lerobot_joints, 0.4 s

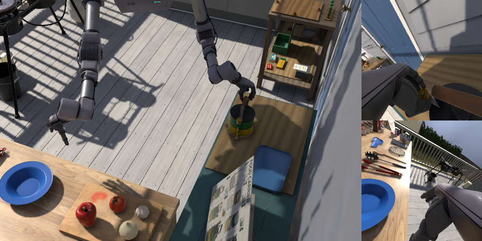R joints 53 6 34 -20 -109 142, 576 -420 261, 13 -3 -99, -84 -53 -9, 96, tips 15 -12 123, 26 105 124, 5 106 125, -16 106 122, -40 102 103. L joints -9 15 98 -23 -94 114, 343 473 151, 17 6 -98, 34 -94 0, 27, tips 17 -26 124, 22 -68 125, 5 -68 125, -11 -40 62, -27 -38 56. Torso joints 708. Base. Camera 1771 -82 1500, -70 10 -71, 14 99 1
{"right_j1.pos": 52.7, "right_j2.pos": 6.0, "right_j3.pos": 33.5, "right_j4.pos": -19.9, "right_j5.pos": -108.6, "right_j6.pos": 141.7, "right_grip.pos": 100, "right_thumb_x.pos": 15.0, "right_thumb_y.pos": -12.1, "right_thumb_z.pos": 123.1, "right_index_x.pos": 25.9, "right_index_y.pos": 105.4, "right_index_z.pos": 124.4, "right_middle_x.pos": 5.0, "right_middle_y.pos": 106.3, "right_middle_z.pos": 125.3, "right_ring_x.pos": -16.1, "right_ring_y.pos": 106.2, "right_ring_z.pos": 121.7, "right_little_x.pos": -39.7, "right_little_y.pos": 102.0, "right_little_z.pos": 103.2, "left_j1.pos": -8.6, "left_j2.pos": 14.9, "left_j3.pos": 97.7, "left_j4.pos": -23.1, "left_j5.pos": -94.2, "left_j6.pos": 114.1, "left_grip.pos": 28, "left_thumb_x.pos": 16.7, "left_thumb_y.pos": -25.7, "left_thumb_z.pos": 124.2, "left_index_x.pos": 22.4, "left_index_y.pos": -68.0, "left_index_z.pos": 124.6, "left_middle_x.pos": 5.0, "left_middle_y.pos": -67.5, "left_middle_z.pos": 124.8, "left_ring_x.pos": -11.4, "left_ring_y.pos": -39.9, "left_ring_z.pos": 62.4, "left_little_x.pos": -27.2, "left_little_y.pos": -37.9, "left_little_z.pos": 55.8, "t1.pos": 708.2, "forward.pos": 0.0, "left.pos": 0.0, "turn_left.pos": 0.0}

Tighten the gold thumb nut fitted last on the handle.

{"right_j1.pos": 52.7, "right_j2.pos": 6.1, "right_j3.pos": 33.5, "right_j4.pos": -19.9, "right_j5.pos": -108.6, "right_j6.pos": 141.7, "right_grip.pos": 100, "right_thumb_x.pos": 15.0, "right_thumb_y.pos": -12.0, "right_thumb_z.pos": 123.1, "right_index_x.pos": 25.9, "right_index_y.pos": 105.4, "right_index_z.pos": 124.4, "right_middle_x.pos": 5.0, "right_middle_y.pos": 106.3, "right_middle_z.pos": 125.3, "right_ring_x.pos": -16.1, "right_ring_y.pos": 106.2, "right_ring_z.pos": 121.8, "right_little_x.pos": -39.7, "right_little_y.pos": 102.0, "right_little_z.pos": 103.2, "left_j1.pos": -6.2, "left_j2.pos": 14.2, "left_j3.pos": 95.5, "left_j4.pos": -23.3, "left_j5.pos": -97.9, "left_j6.pos": 117.8, "left_grip.pos": 31, "left_thumb_x.pos": 15.7, "left_thumb_y.pos": -24.9, "left_thumb_z.pos": 124.2, "left_index_x.pos": 22.4, "left_index_y.pos": -69.0, "left_index_z.pos": 124.6, "left_middle_x.pos": 5.0, "left_middle_y.pos": -69.0, "left_middle_z.pos": 124.7, "left_ring_x.pos": -11.4, "left_ring_y.pos": -39.9, "left_ring_z.pos": 65.0, "left_little_x.pos": -27.2, "left_little_y.pos": -37.9, "left_little_z.pos": 58.2, "t1.pos": 708.2, "forward.pos": 0.0, "left.pos": 0.0, "turn_left.pos": 0.0}
